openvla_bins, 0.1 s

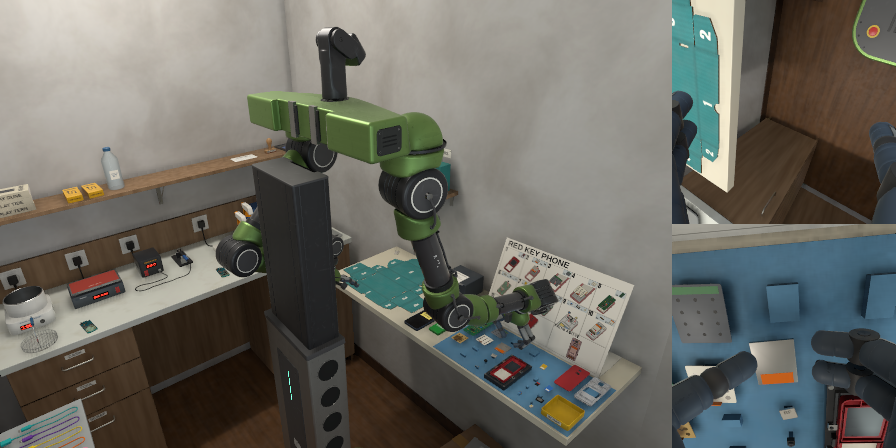R 575 387 1509, 3 90 44, 60 33 -73, 36, tips 0 -27 130, 12 26 131, -12 26 131. L 19 267 1649, 39 67 63, -64 69 -34, 126, tips 0 75 145, 12 -74 147, -12 -74 147. Base. Camera 1931, -6 -91 -41

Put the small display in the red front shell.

125 129 128 127 127 127 73 128 128 128 128 128 128 128 128 128 128 128 128 128 128 128 255 128 128 128 128 128 128 128 128 128 128 128 128
